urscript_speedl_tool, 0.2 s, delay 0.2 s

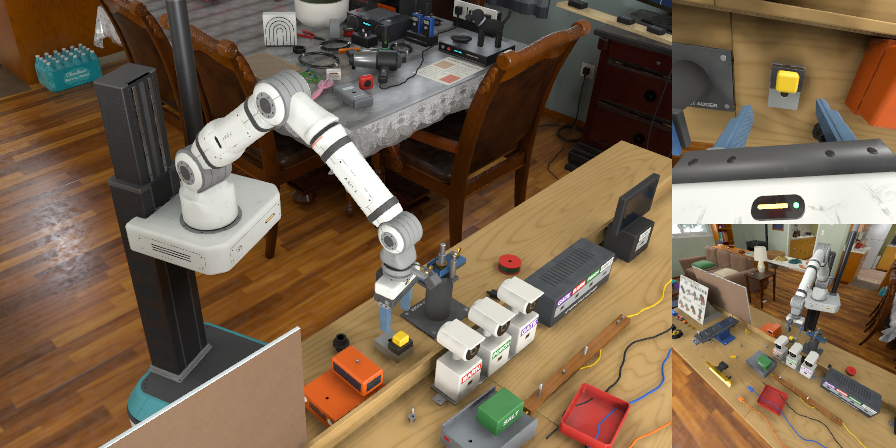R 116 1024 1112, 0 100 1, -58 0 -82, 74. Base. Camera 1127, -1 57 82, 100 1 0

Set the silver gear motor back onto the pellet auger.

speedl(in_tool([0.000, 0.004, 0.041, 0.00, -0.01, 0.34]), a=5)
rq_move(84)
set_base([0.000, 0.000, 0.00])
